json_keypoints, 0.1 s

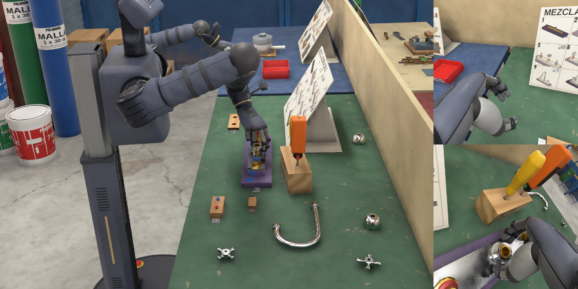R 429 -59 62, 0 -1 -100, 47 -88 0, 48, tips 15 15 124, 24 78 125, 6 78 125, -10 40 63, -22 40 57. L 404 459 173, 24 -44 -87, -88 -48 0, 38, tips 15 -21 124, 23 -74 125, 6 -73 126, -10 -41 66, -21 -39 60. Base. Camera 281 -1641 838, 1 90 -43, 100 -3 -6
{"right": {"points": [429.0, -58.6, 182.3, 412.6, -29.2, 62.2, 444.7, -89.5, 62.5], "thumb": [15.1, 14.8, 124.1], "index": [23.6, 77.9, 125.1], "middle": [6.4, 78.3, 125.3], "ring": [-10.1, 40.1, 63.4], "little": [-21.7, 40.0, 56.8]}, "left": {"points": [375.1, 511.0, 277.1, 378.2, 445.0, 172.9, 429.0, 472.5, 172.9], "thumb": [15.4, -20.5, 124.3], "index": [23.3, -73.6, 124.9], "middle": [6.3, -72.9, 125.6], "ring": [-9.9, -40.6, 65.8], "little": [-21.4, -39.1, 59.7]}, "base": [0.0, 0.0, 0.000]}

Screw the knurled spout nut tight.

{"right": {"points": [427.2, -58.9, 182.7, 399.6, -39.6, 62.6, 455.2, -79.0, 62.9], "thumb": [15.2, 14.5, 124.2], "index": [23.6, 77.8, 125.1], "middle": [6.5, 78.2, 125.3], "ring": [-10.1, 40.2, 65.3], "little": [-21.7, 39.6, 58.5]}, "left": {"points": [374.5, 510.4, 277.5, 377.6, 444.4, 173.3, 428.4, 471.9, 173.4], "thumb": [16.1, -20.7, 124.5], "ring": [-10.0, -40.5, 65.0], "little": [-20.8, -39.2, 59.2]}}
